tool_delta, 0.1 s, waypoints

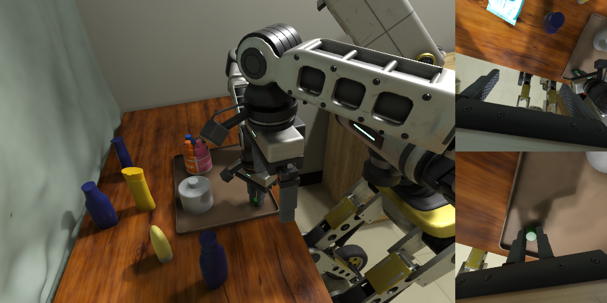R 23 560 557, 0 100 0, -69 0 73, 19. L 39 303 327, 0 100 0, -23 0 97, 110. Base. Camera 585, -6 57 82, 99 11 0

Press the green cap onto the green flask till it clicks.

R497528466501500501490 L500501500 B500500500
